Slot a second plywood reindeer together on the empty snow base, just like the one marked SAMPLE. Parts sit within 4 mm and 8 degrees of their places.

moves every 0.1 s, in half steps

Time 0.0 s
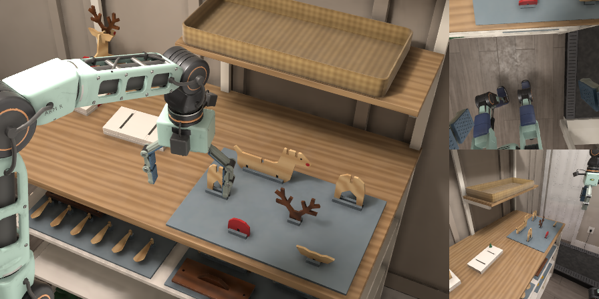C542 R485730482500600499597500475138e424638424

hold
B504500500
B514500500
B528500500
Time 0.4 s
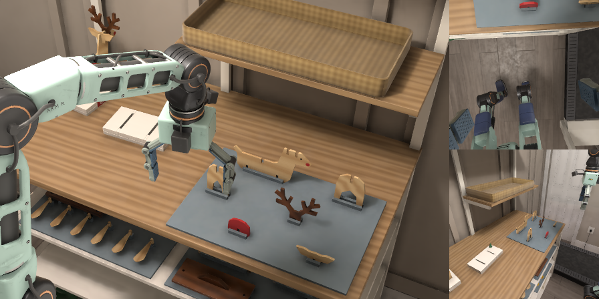C542 R486730484500600500597500475138e424637426

B542500500
B552500500
B558501500
B561501500
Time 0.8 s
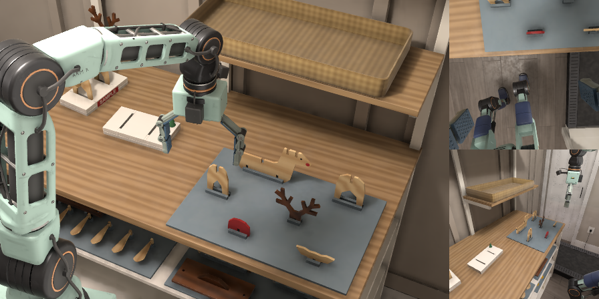C542 R492730508500600500597500475138e429637446

B560500500
B557500500
B548500500
B536500500
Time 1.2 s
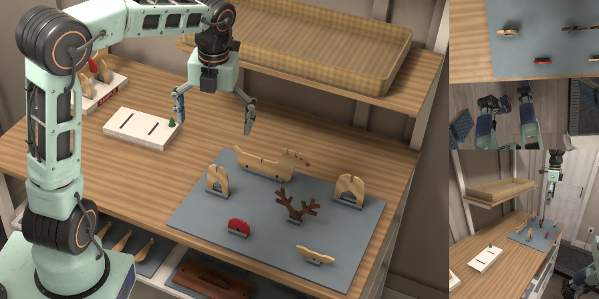C542 R497730531499600499597500475138e435638470

B524500500
B510500500
hold
hold
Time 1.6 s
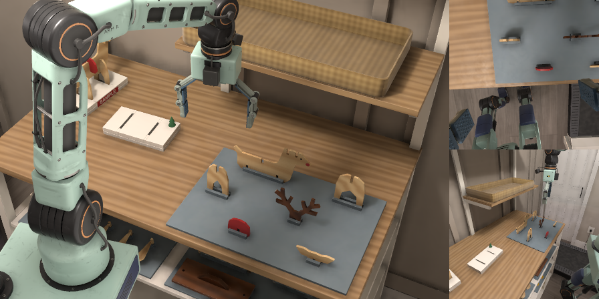C542 R498730534500600499597500475138e437638477

hold
hold
hold
hold
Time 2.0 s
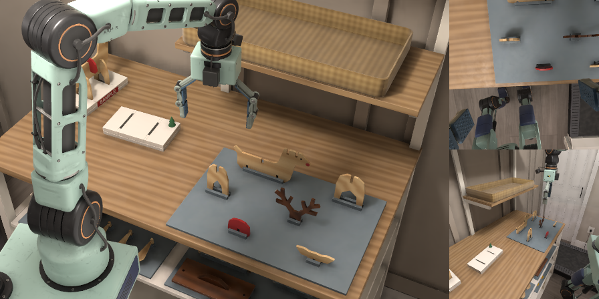C542 R498730534500600499597500475138e437638476

R514500502500504500460
R532502506502510500460
R559512510502522502460
R583520515503534505460
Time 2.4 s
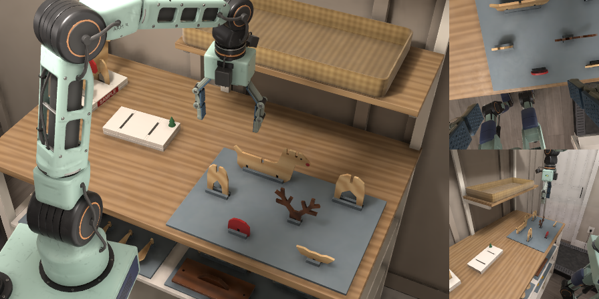C542 R505731536499600500594501466118e440639481

R597530517505544505460
R597536515506552503460
R591538514508554501460
R585540515508554501460
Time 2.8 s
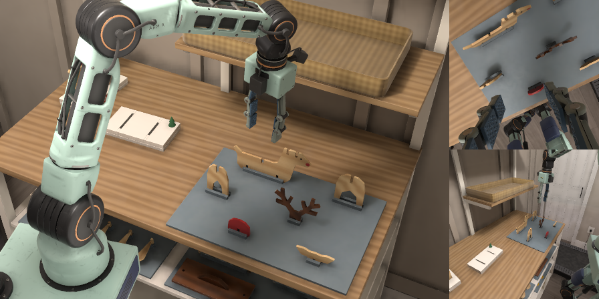C542 R528739539496600506573507432053e453646496

R581542512508556501468
R575542511508556499500
R571542512508554499500
R571542512508554499500
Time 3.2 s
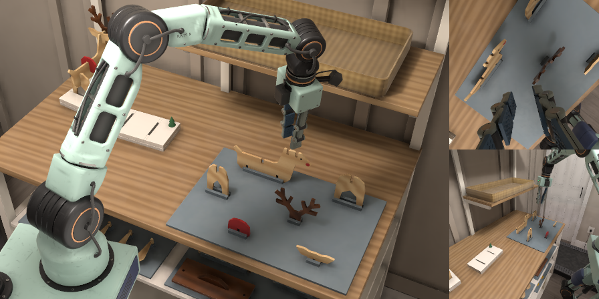C542 R544749542498599511539511409028e464655504

R573544513509554497500
R573546513509556495500
R573548513509556495500
R577550514509556495500
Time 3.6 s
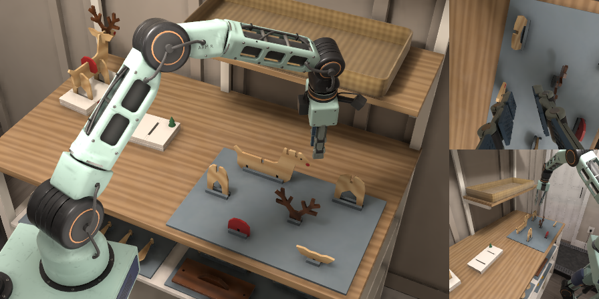C542 R558758544505599516504516401028e473664509

R581554512507554495500
R585558513507552495500
R583562515507546493500
R575562513505540493500
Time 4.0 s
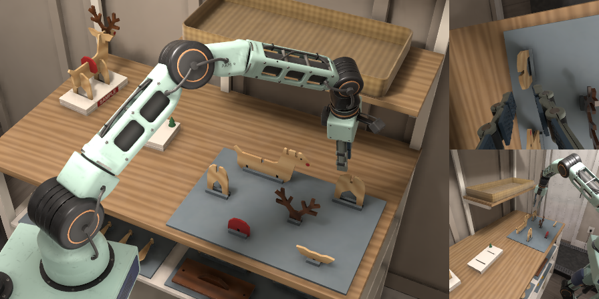C542 R576770546513598516468520407028e484678514

R552550507505528495500
R528534505503514496500
R510514502502506498500
R504504503500502498500
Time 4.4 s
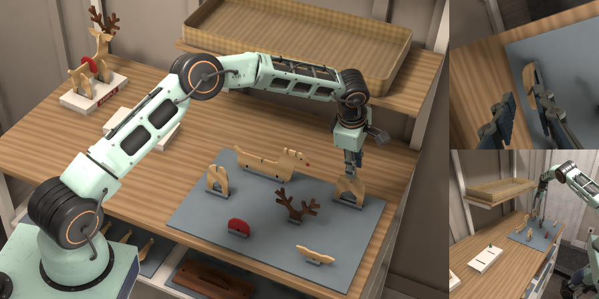C542 R583778547517597516455522413028e489686516

hold
hold
R497504495
R493512493498500502500
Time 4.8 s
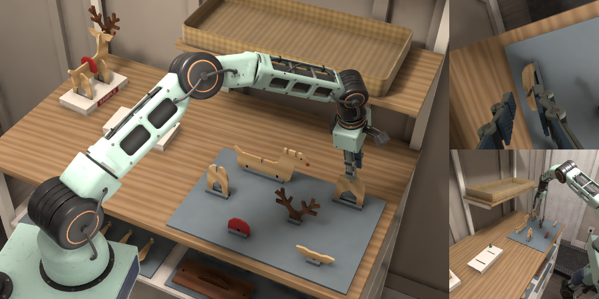C542 R583779547518597516455522413028e488686516

R491526492493500505500
R493538495489500506500
R498546500489500506500
R501546504489500506500
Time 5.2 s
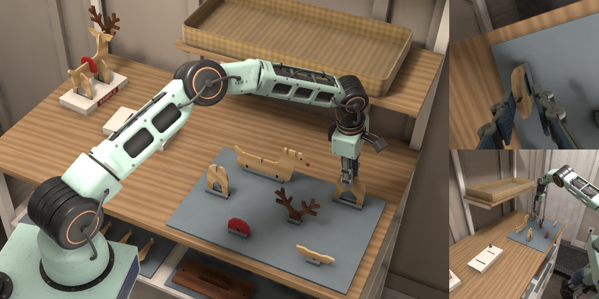C542 R582787546513599508455513412028e490692518

R504536503491500506500
R502524502493500503500
hold
hold
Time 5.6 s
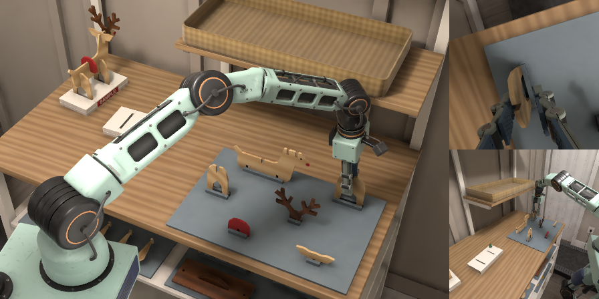C542 R582792547511599504454509411028e493699519

R500500500500500500500
R500500500500500502472
hold
hold
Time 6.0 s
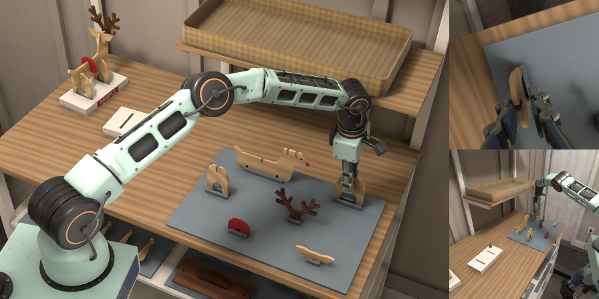C542 R582792547511599504454508411018e493700518

hold
hold
hold
hold
R500494500
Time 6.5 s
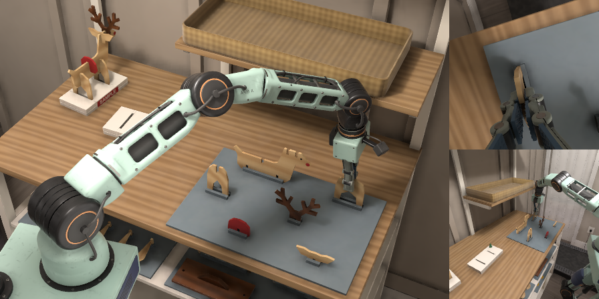C542 R582791547511599504454508411005e493700518

R500486500
R500478498
R500478498
R500482498
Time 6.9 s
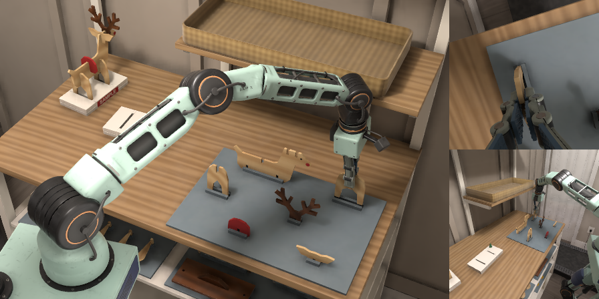C542 R582788546511599504454508411005e493698518

R500488500
R498494500
hold
hold
hold
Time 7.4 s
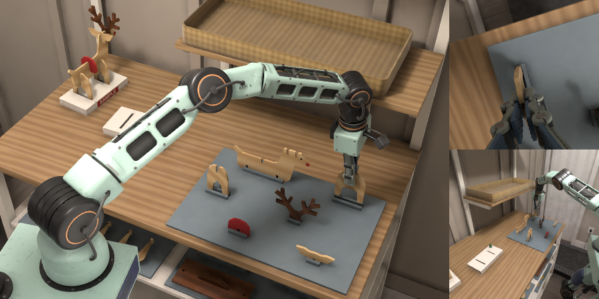C542 R582786546511599504454508411005e492697518

R492490501500498500500e486490508
R478478500500494500500
R449462501500490500500
R424452503500486500500
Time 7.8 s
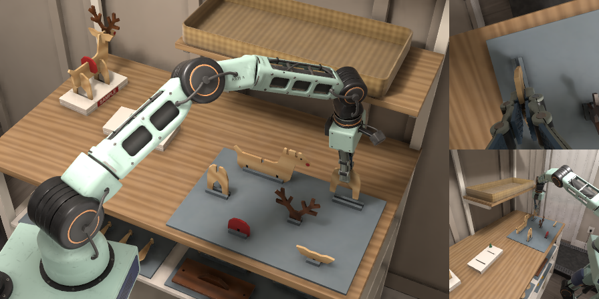C542 R577782546511599505458509410005e487690520

R401448511498480500500
R387450519498476500500
R382458526498474502500
R378466533500470502500
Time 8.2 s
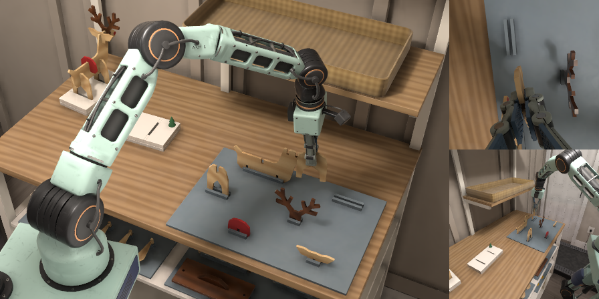C542 R553771551511599507474510404005e467669520

R379474540500466502500e419446490
R378480546498464502500
R379486554498464502500
R380490558500462502500
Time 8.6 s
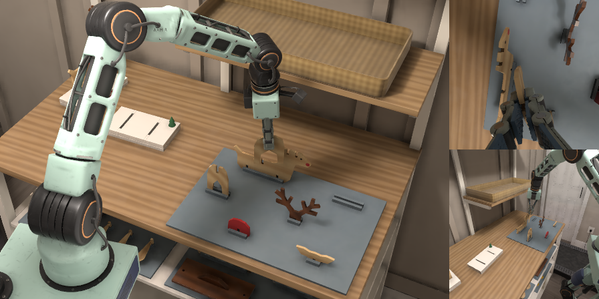C542 R527766560509599509500509400005e450659517

R383492563500460502500
R385492565502458502500
R387496567502460500500
R389498566500460500500
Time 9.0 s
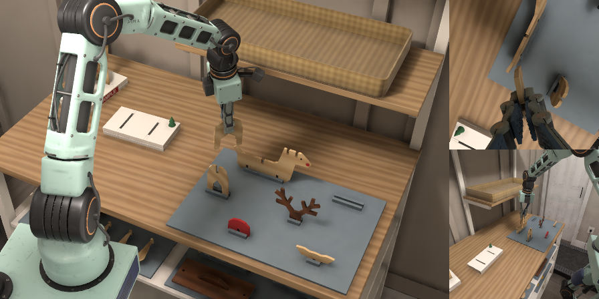C542 R505765573506599512526510404005e440654515

R390496570500460502500
R392496572502460502500
R392498572502460502500
R394498573502462500500e468512521
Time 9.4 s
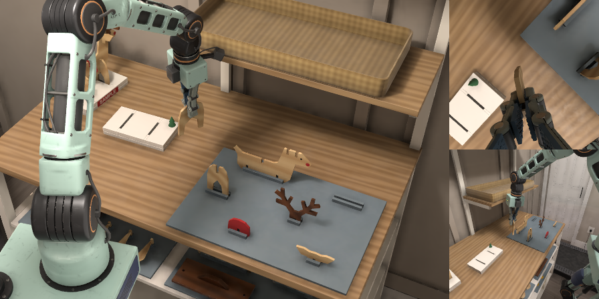C542 R478764590501599513557510419005e433654516

R393500575502462500500e467518527
R391504578502462502500
R397510579502466502500
R399518580502468502500
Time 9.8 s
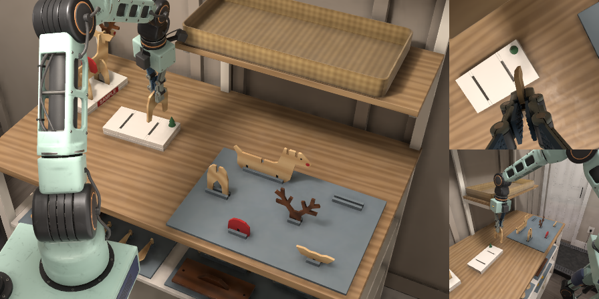C542 R456765607497599513577511437005e427660523

R403532580502470500500
R413544578504474501500
R431558571504478501500
R451566556502482502500
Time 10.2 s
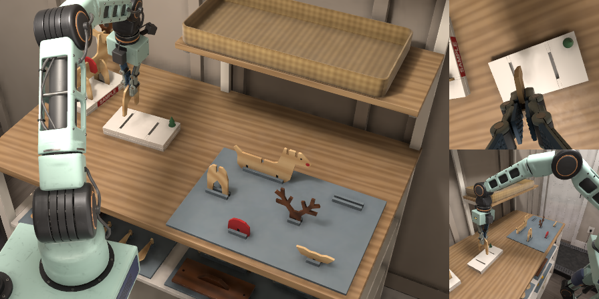C542 R437774624494599512588511454005e423673535

R474554534502488502500
R491538515
R501516504
R502506500502500500500
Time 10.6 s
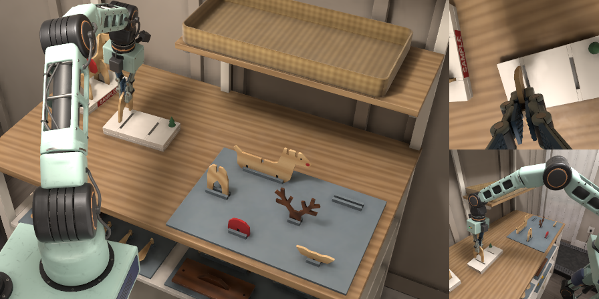C542 R433783628492599513590512459005e423680540

hold
hold
hold
hold
R500502500
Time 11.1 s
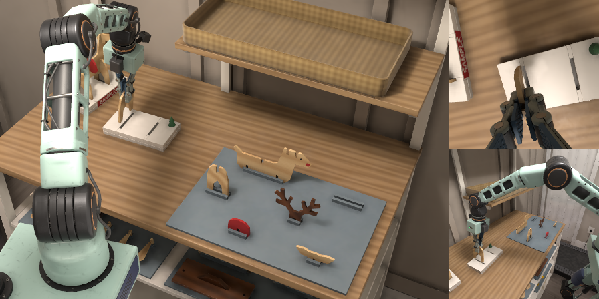C542 R433783628492599513591512459005e423680539

R500506498498500500500
R498510498
R498512498
R499512496498500500500
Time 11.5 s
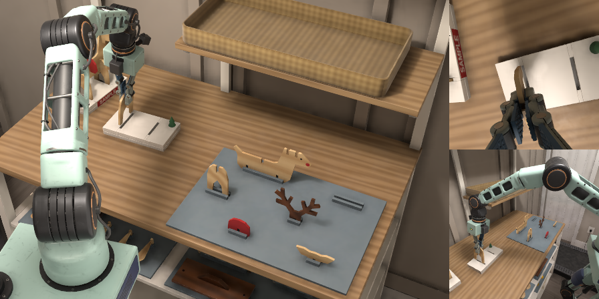C542 R433785628492599512591512459005e423681540

R501512496
R500512498
R502510498
R504504499
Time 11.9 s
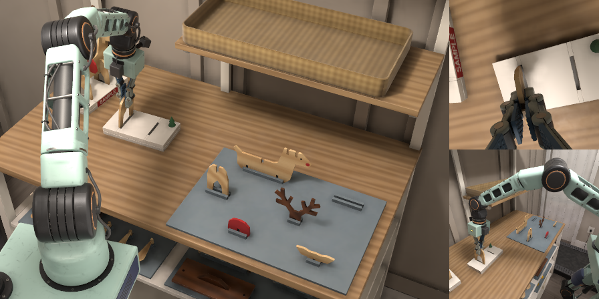C542 R433787627492599511591512459005e423682540

R506504499
R507504497
R504504499499498496500
R500506500497500493500
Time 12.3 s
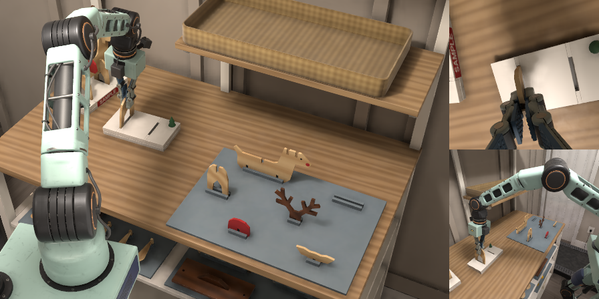C542 R434788627493599511591511460005e423682540

R495506503495500491500
R493506503496500489500
R493506503496500489500
R493508503497500491500
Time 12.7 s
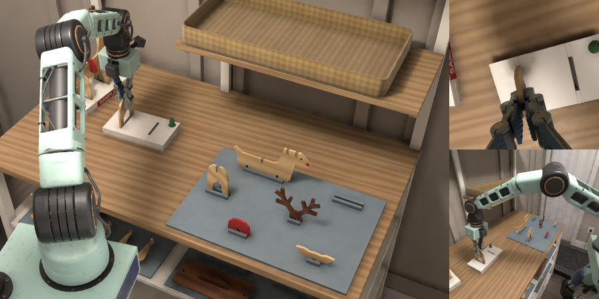C542 R432789628499600508591504459005e419685542

R493506503497500491500
R495508503
R498510502498500498500
hold
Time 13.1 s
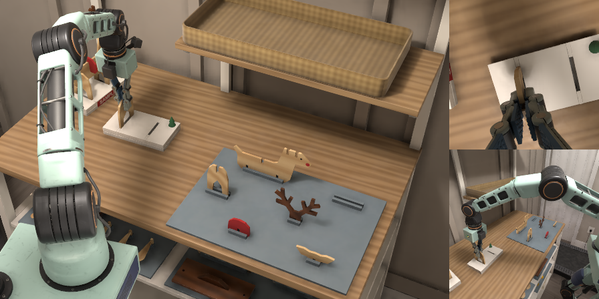C542 R432790628504600506591499459005e417688543

hold
R498504500500500500522
hold
hold
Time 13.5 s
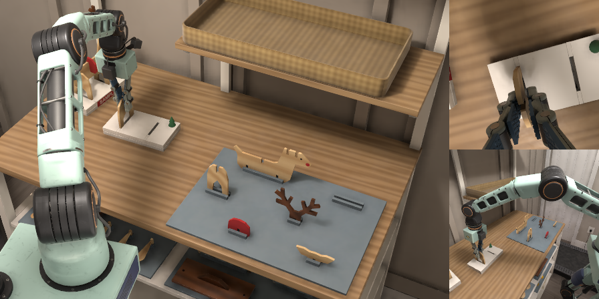C542 R431791628504600506591499459012e417688543

hold
hold
hold
hold
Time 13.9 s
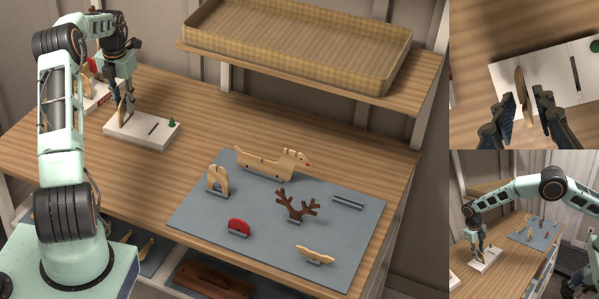C542 R431791628504600506591499459028e416688543

hold
R500484502
R500468502
R500454500
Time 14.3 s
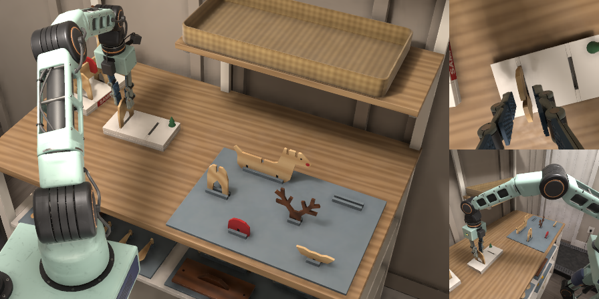C542 R431786628504600507591499459028e417686542

R503448496
R513448486500506500500
R528454470500514500500
R546448447500528498500e495438459
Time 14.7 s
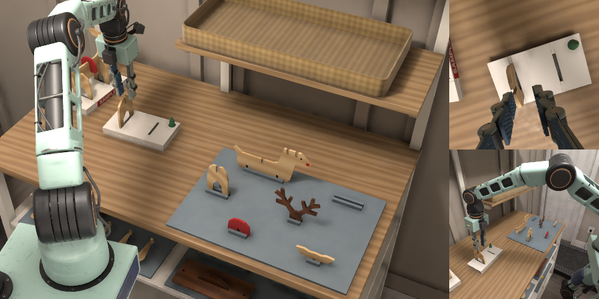C542 R434777625504600507589499455028e417679538

R561438430502540498500e495426446
R569438421502548498500e500428443
R575446420500552498500e501440447
R575458418498556498500
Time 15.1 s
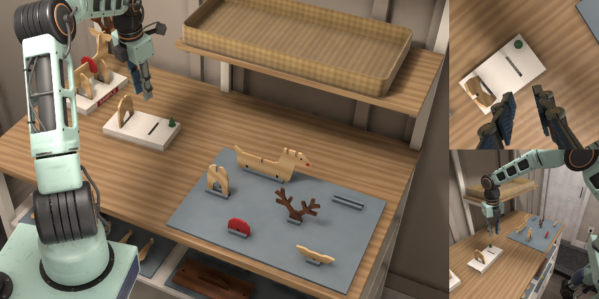C542 R449764609508599507569500427028e417663526

R573470421500556498500
R574482424500556498500
R574488424498554498500
R574494424499556496500
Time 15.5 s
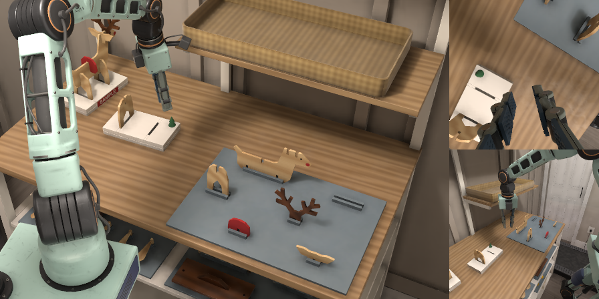C542 R464759592511599504534500406028e418655517

R574498426499556496500
R576506426498554498500
R581518423498554498500
R581536421499554496500
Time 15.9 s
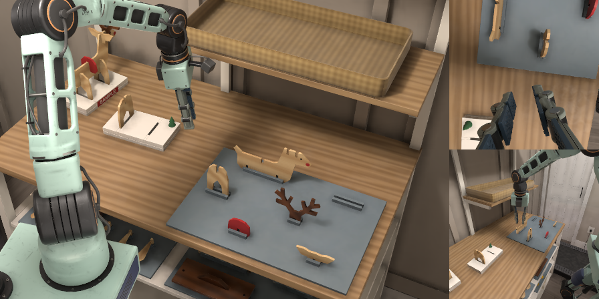C542 R483762573514599498487500401028e421653514

R579550422499552496500e512518524
R571558433498544498500
R558562445498534498500
R536552468498520498500
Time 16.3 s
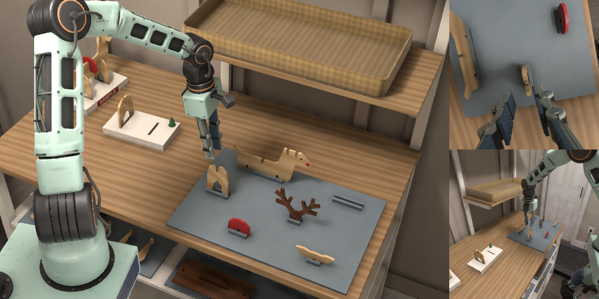C542 R497774559514599493458500409028e425658521

R517536483498512498500
R505518493
hold
hold
hold
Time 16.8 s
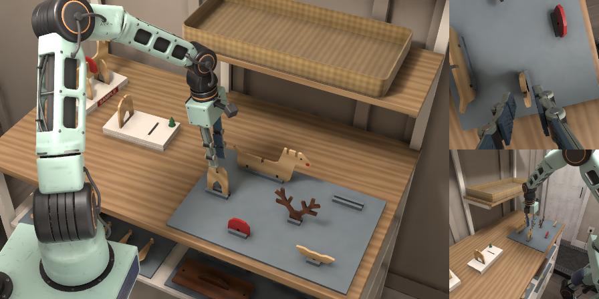C542 R498778558515599492455499411028e426660523

R500506502
R500516502
R500530502
R498540500
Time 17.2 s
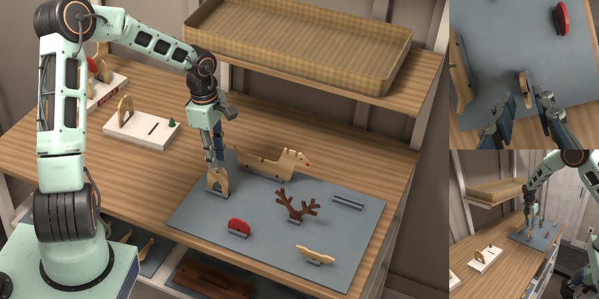C542 R498781558515599492455499411028e427661525

R500546500
R500544500500502500500
R500532500
R498520500
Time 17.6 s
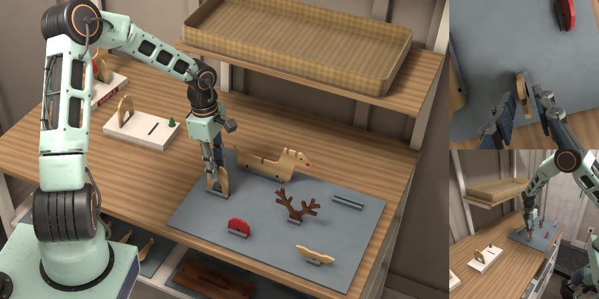C542 R498790558515599491454499411028e429666529

R500508500
hold
hold
R500500500500500500472
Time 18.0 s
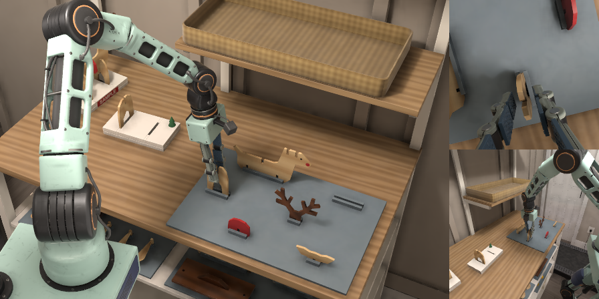C542 R498791558515599492454499411028e429666529

hold
hold
hold
hold
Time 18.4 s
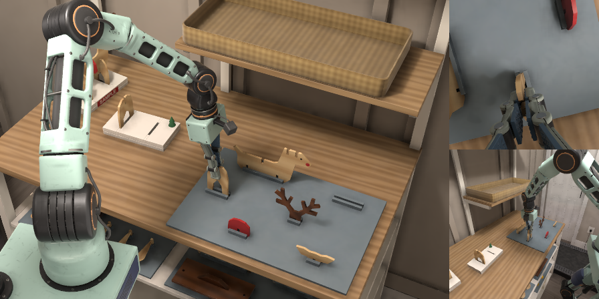C542 R498791558515599492454499411005e429666529

hold
R500496500
R500490500
R500482500
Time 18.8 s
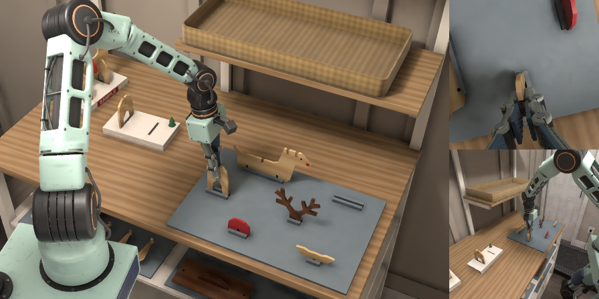C542 R498791558515599492454499411005e429666529

R500478500
R500478500
R500484500
R500492500
